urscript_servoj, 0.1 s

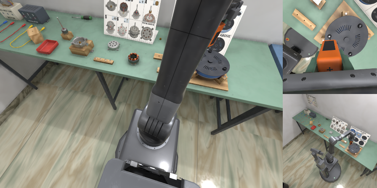R joints 13 20 75 0 84 -58, 493 -166 1100, 0 -1 -100, 72 -70 0, 42. Torso joints 406. Base. Camera -103 17 1432, 50 13 -86, 26 -97 0
servoj([0.2201, 0.3567, 1.3087, -0.0086, 1.4748, -1.0166])
rq_move(158)
set_torso([0.406])
set_base([0.000, 0.000, 0.0000])

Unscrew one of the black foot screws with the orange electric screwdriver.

servoj([0.2207, 0.3596, 1.3294, -0.0084, 1.4531, -1.0081])
rq_move(181)
set_base([0.000, 0.000, -0.0001])
